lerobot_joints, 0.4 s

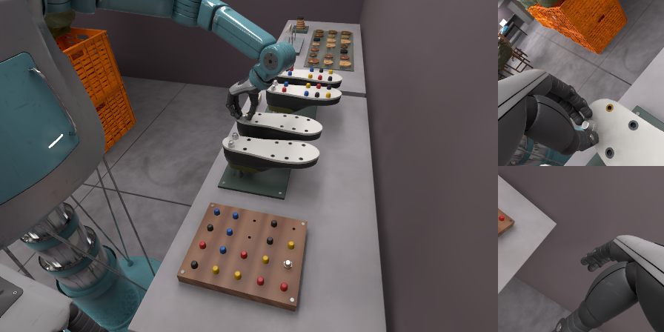R joints 29 35 -29 137 24 -107 46, 407 -197 240, 0 0 -100, 100 0 0, 96, tips 15 -12 123, 21 106 124, 4 106 125. L joints 64 59 -80 77 86 -108 -168, 358 455 122, 0 0 -100, 99 -11 0, 18, tips 15 -30 125, 24 -63 125, 6 -64 125. Torso joints 402. Base. Camera 627 -218 586, -26 68 -68, 94 34 -1
{"right_j1.pos": 29.4, "right_j2.pos": 34.8, "right_j3.pos": -29.2, "right_j4.pos": 136.9, "right_j5.pos": 24.2, "right_j6.pos": -106.5, "right_j7.pos": 46.1, "right_grip.pos": 100, "right_thumb_x.pos": 15.0, "right_thumb_y.pos": -12.0, "right_thumb_z.pos": 123.1, "right_index_x.pos": 21.2, "right_index_y.pos": 105.6, "right_index_z.pos": 124.3, "right_middle_x.pos": 4.0, "right_middle_y.pos": 106.3, "right_middle_z.pos": 125.3, "left_j1.pos": 64.3, "left_j2.pos": 59.0, "left_j3.pos": -79.7, "left_j4.pos": 76.7, "left_j5.pos": 86.2, "left_j6.pos": -108.3, "left_j7.pos": -168.1, "left_grip.pos": 19, "left_thumb_x.pos": 14.9, "left_thumb_y.pos": -30.4, "left_thumb_z.pos": 124.5, "left_index_x.pos": 23.6, "left_index_y.pos": -63.4, "left_index_z.pos": 125.3, "left_middle_x.pos": 6.2, "left_middle_y.pos": -63.7, "left_middle_z.pos": 125.4, "t1.pos": 401.8, "forward.pos": 0.0, "left.pos": 0.0, "turn_left.pos": 0.0}

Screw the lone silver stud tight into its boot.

{"right_j1.pos": 29.4, "right_j2.pos": 34.8, "right_j3.pos": -29.2, "right_j4.pos": 136.9, "right_j5.pos": 24.2, "right_j6.pos": -106.6, "right_j7.pos": 46.1, "right_grip.pos": 100, "right_thumb_x.pos": 15.0, "right_thumb_y.pos": -12.0, "right_thumb_z.pos": 123.1, "right_index_x.pos": 21.2, "right_index_y.pos": 105.6, "right_index_z.pos": 124.3, "right_middle_x.pos": 4.0, "right_middle_y.pos": 106.3, "right_middle_z.pos": 125.3, "left_j1.pos": 59.8, "left_j2.pos": 63.5, "left_j3.pos": -73.0, "left_j4.pos": 66.5, "left_j5.pos": 107.6, "left_j6.pos": -98.5, "left_j7.pos": -136.5, "left_grip.pos": 19, "left_thumb_x.pos": 15.0, "left_thumb_y.pos": -30.3, "left_thumb_z.pos": 124.5, "left_index_x.pos": 23.6, "left_index_y.pos": -64.0, "left_index_z.pos": 125.3, "left_middle_x.pos": 6.2, "left_middle_y.pos": -63.7, "left_middle_z.pos": 125.3, "t1.pos": 401.5, "forward.pos": 0.0, "left.pos": 0.0, "turn_left.pos": 0.0}
